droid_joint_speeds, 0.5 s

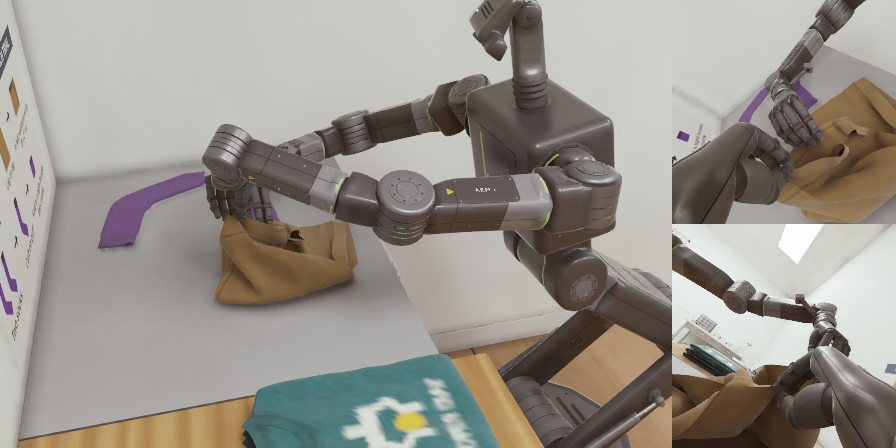R joints 66 46 -59 72 163 -66 -94, 556 -134 907, 6 85 -53, 4 53 85, 0, tips 17 50 120, 24 61 127, 5 58 126, -13 51 122, -27 52 109. L joints 103 -2 -67 36 105 -84 -55, 610 -64 978, 0 -4 -100, 6 100 -4, 0, tips 15 -53 119, 23 -57 125, 3 -55 125, -13 -52 121, -27 -53 109. Torso joints 190. Base. Camera 792 1308 1746, -22 -84 -50, -96 29 -5

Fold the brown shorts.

[0.01, -0.01, -0.01, 0.01, -0.02, 0.03, 0.01, 1.00, 0.000, 0.000, 0.000, 0.000, 0.000, 0.000, 0.000, 0.000, 0.000, 0.000, 0.000, 0.000, 0.000, 0.000, 0.000, -0.01, 0.04, 0.01, 0.04, 0.01, 0.00, 0.00, 1.00, 0.000, 0.000, 0.000, 0.000, 0.000, 0.000, 0.000, 0.000, 0.000, 0.000, 0.000, 0.000, 0.000, 0.000, 0.000, 0.000, -0.012, -0.174, 0.003]
